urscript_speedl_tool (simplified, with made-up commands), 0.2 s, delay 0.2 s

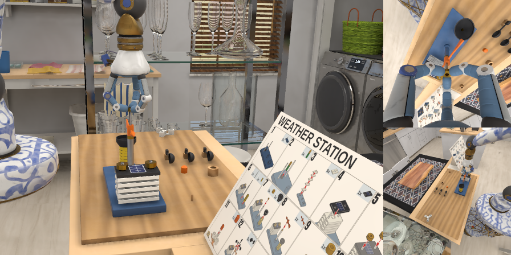R -140 242 1002, -1 100 0, 94 0 33, 11, tips 0 -14 132, 12 6 132, -11 6 132. Base. Camera 1336, 1 27 96, 100 -3 0

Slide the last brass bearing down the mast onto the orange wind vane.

speedl(in_tool([-0.001, 0.000, 0.002, 0.00, 0.00, 0.00]), a=5)
rq_move(255)
set_thumb([0.000, 0.000, 0.000])
set_index([0.000, 0.000, 0.000])
set_middle([0.000, 0.000, 0.000])
set_base([0.000, 0.000, 0.00])
